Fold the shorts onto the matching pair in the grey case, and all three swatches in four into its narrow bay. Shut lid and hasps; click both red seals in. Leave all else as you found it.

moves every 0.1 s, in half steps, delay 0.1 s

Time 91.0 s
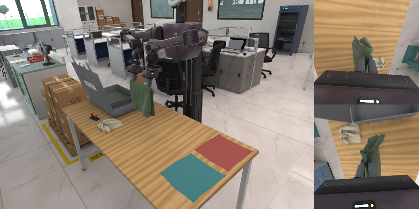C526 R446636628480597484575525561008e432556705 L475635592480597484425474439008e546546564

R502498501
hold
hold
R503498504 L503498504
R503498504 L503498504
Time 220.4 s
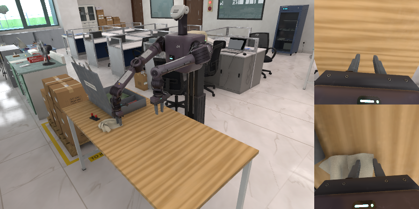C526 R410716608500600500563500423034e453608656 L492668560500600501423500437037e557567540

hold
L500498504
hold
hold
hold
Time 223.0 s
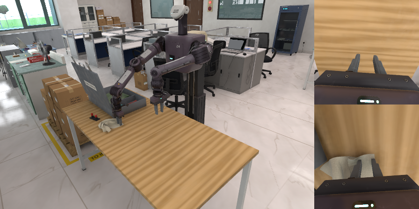C526 R410717610500600500563500423027e451608659 L492668560500600501423500437037e556567540

hold
R506500506500500500494
hold
R507500504
hold
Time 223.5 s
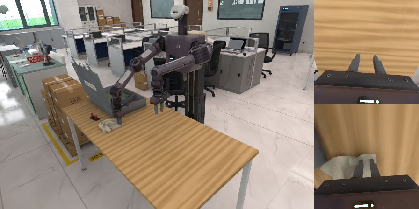C526 R410717610500600500563500423018e451608659 L492668560500600501423500437037e556567540

R506500506498500499495
hold
hold
hold
R506502506500500500496
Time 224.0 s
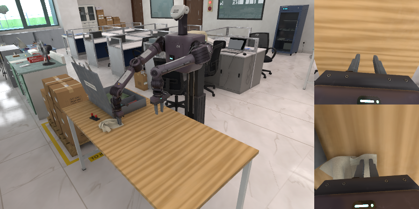C526 R410717610500600500563500423013e451608659 L492668560500600501423500437037e556567540

hold
hold
R507500504
R507500504498500499497
hold
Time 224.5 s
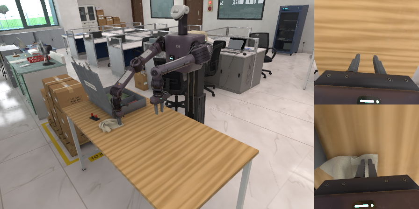C526 R410717610500600501563501423008e452608658 L492668560500600501423500437037e556567540

R506500506497500501507
hold
hold
hold
R503502506500500500495
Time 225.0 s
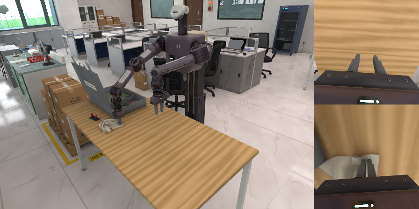C526 R410717610500600500563500423005e450608660 L492668560500600501423500437037e556567540

hold
hold
R503500506
hold
hold
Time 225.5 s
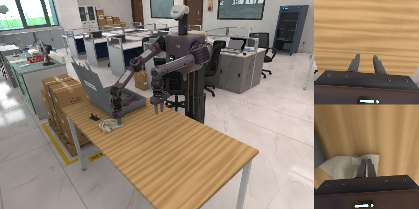C526 R410717610499600500563500423000e451608659 L492668560500600501423500437037e556567540

hold
R506502506
hold
R506500506
hold
hold
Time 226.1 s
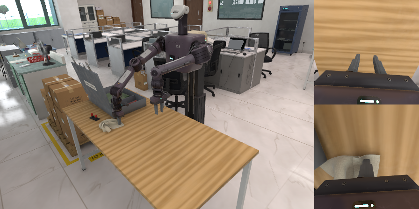C526 R410717610500600500563500423000e451608660 L492668560500600501423500437037e556567540

R505478503
R505456503501498498510
R502460501501490498507
R505478498498478499510
R507490495498470499500
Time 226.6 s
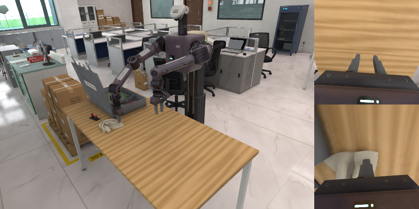C526 R410711609500600500568500426000e447604663 L492668560500600501423500437037e557567540

R506492494500468500510
R506494492500468500500
R504496493500468500515
R506496494500466500500
R505494496499468502505
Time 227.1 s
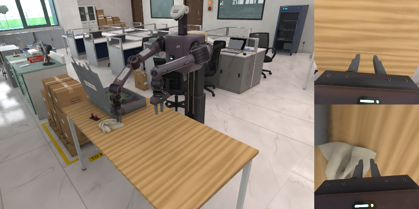C526 R411710607501600500587499450019e448603660 L492668560500600501423500437037e557567540

R505494496499468502500
R505496498500468500505
R506498497500468500500
R505498498500468500506
R504496500500468500500
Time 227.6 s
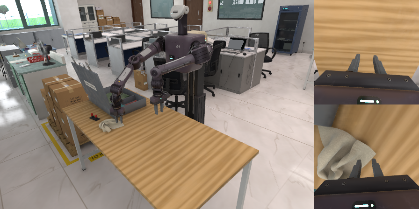C526 R411710604501600500598499480035e450602657 L492668560500600501423500437037e557567540

R505496503500468500500
R504498505500468500500
R504498505500468500500
R503498504499466502500
R502500505500466500500
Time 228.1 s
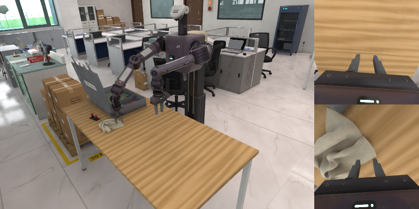C526 R411710604500600500599500511035e450601655 L492668560500600501423500437037e557567540

R502504505498468499500
R504506505498468499500
R503508506500468500500
R504512505499470502500
R504520505499480502500
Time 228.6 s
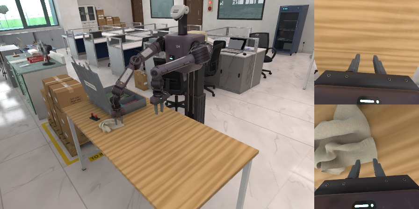C526 R411712604501600500591499542035e451602654 L492668560500600501423500437037e557567540

R503524506500488500500
R504514505
hold
R503496506
hold
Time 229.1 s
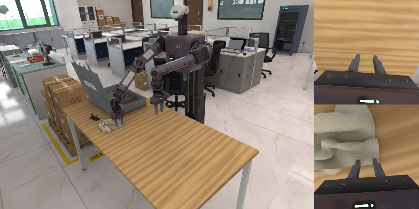C526 R411717603501600500587499549035e457607652 L492668560500600501423500437037e557567540

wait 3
R505498507
R505500507
R506500506
hold
R503498506
